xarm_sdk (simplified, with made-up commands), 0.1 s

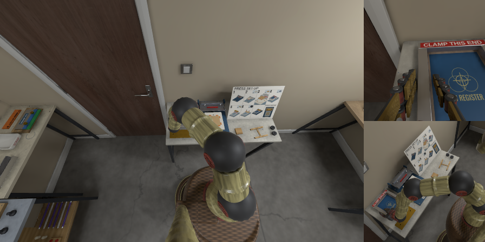R 665 293 881, 76 7 -64, 9 -100 -1, 36. Base. Camera 45 200 1895, 48 2 -87, 5 -100 0
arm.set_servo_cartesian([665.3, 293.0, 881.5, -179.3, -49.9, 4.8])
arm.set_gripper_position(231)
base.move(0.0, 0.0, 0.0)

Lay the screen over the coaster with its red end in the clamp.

arm.set_servo_cartesian([665.4, 292.9, 881.6, -179.4, -49.9, 4.8])
arm.set_gripper_position(0)
base.move(0.0, 0.1, 0.0)
